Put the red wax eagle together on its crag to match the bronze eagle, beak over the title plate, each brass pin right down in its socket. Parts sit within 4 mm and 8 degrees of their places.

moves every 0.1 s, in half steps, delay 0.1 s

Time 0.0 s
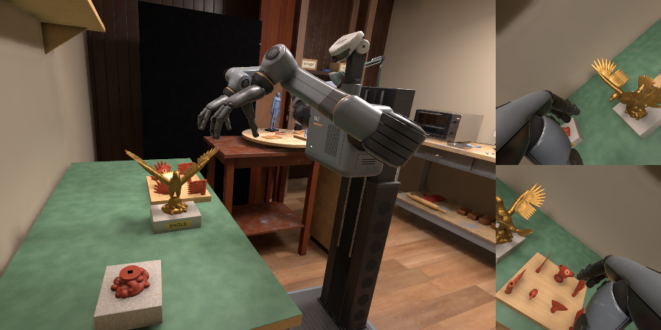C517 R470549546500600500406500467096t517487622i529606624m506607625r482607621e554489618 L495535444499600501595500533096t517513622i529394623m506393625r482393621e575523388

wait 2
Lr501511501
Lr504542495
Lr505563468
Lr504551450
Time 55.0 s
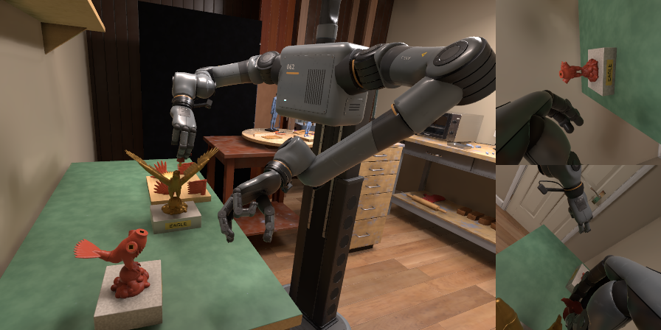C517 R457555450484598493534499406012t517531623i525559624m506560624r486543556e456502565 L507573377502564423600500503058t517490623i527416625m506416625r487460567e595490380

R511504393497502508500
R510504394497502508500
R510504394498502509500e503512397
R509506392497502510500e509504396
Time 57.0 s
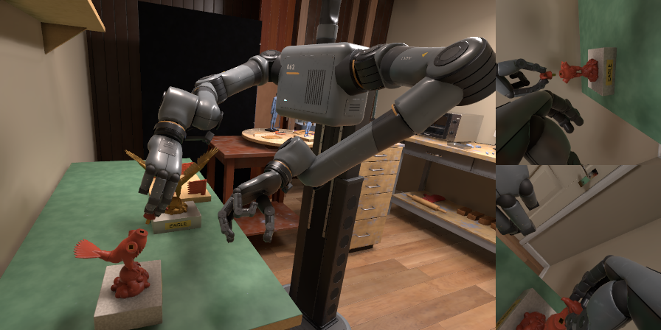C517 R461563378468594489529499404012t518531623i525560625m506560624r486543556e471510495 L507574376502564423600500503058t517490623i527416625m506416625r487460567e595490380

R496506499500500503500
R497508498
R496508495502500504500
R495510496
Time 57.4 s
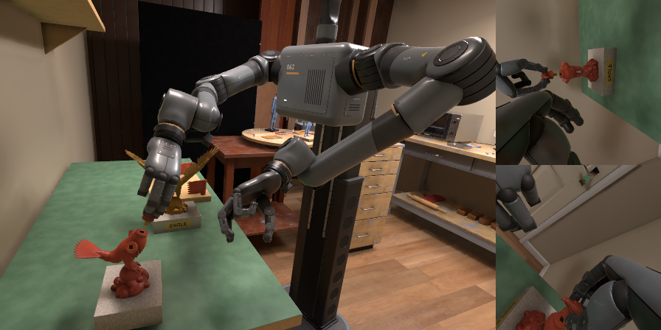C517 R460564378467594489529499404012t518531623i525560625m506560624r486543556e471510495 L507574377502564423600500503058t517490623i527416625m506416625r487460567e595490380

R497508498
R496510499
R496510499500500503500t501512496
R496510499
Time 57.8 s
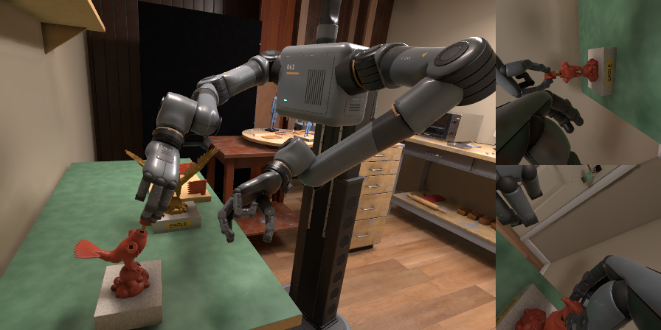C517 R459566377465593490529500404012t518531623i525560625m506560624r486543556e473510493 L507574376502564423600500503058t517490623i527416625m506416625r487460567e595490380

R497508498
R498510499
R497510500
R496508499
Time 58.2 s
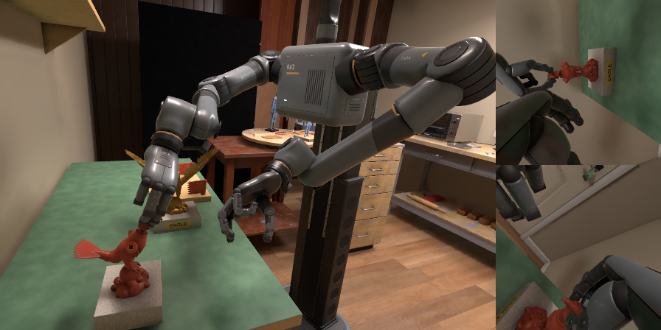C517 R459568377464593490529501404012t517531623i525560625m506560624r486543556e474511493 L507574376502564423600500503058t517490623i527416625m506416625r487460567e595490380

R496508499
R497508500
R498508499
R498506499
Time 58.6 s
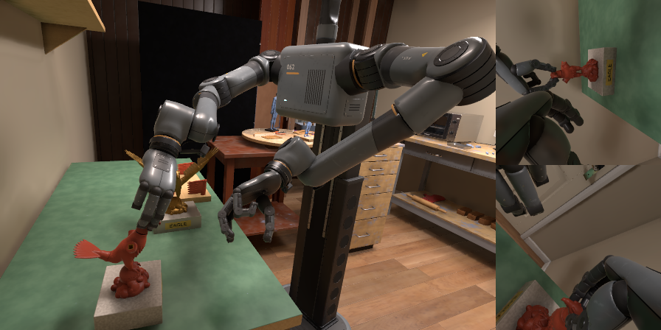C517 R458570377464593490529501404012t517531623i525560625m506560624r486543556e475512492 L507574376502564423600500503058t517490623i527416625m506416625r487460567e595490380

hold
Rt501515496i499492497m500493497
Rt501517495i499491497m500492496
Rt501514496i499493497m500493497
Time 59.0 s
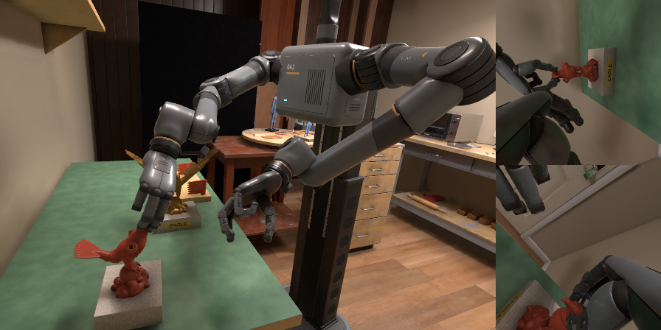C517 R458571377464593490529501404012t517531623i525559625m506560624r486543556e475512492 L507573377502564423600500503058t517490623i527416625m506416625r487460567e595490380

Rt501505499i500497499m500497499
Rt500499500i500501500m500501500
Rt500499500i500502500
Rt500498500i500502500m500502500
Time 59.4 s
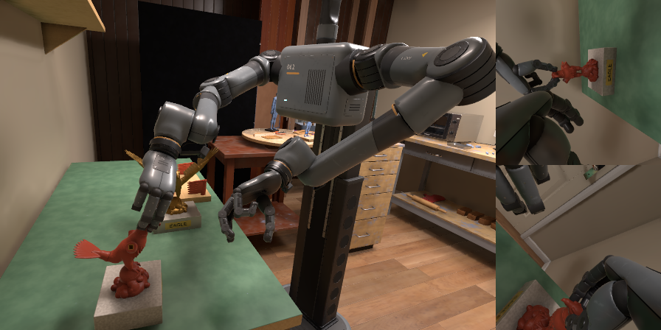C517 R458571377464593490529501404015t517529623i525560625m506561624r486543556e475512492 L507573377502564423600500503058t517490623i527416625m506416625r487460567e595490380

Rt500498500i500502500m500503500
Ri500502500
hold
Ri500504500m500502500r500499504
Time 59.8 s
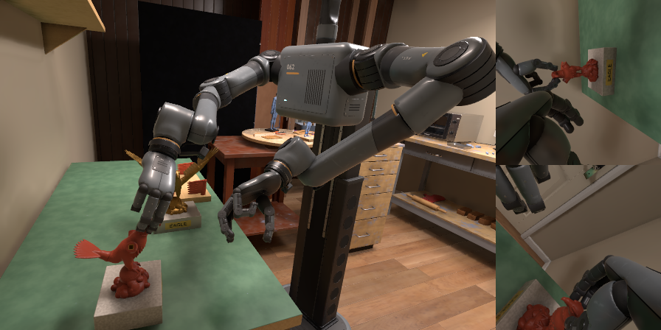C517 R457571377464593490529501404019t517527623i525563624m506564624r486543556e475512492 L507574376502564423600500503058t517490623i527416625m506416625r487460567e595490380

Rm500502500r500498506
Rr500498508
hold
Rr500500504
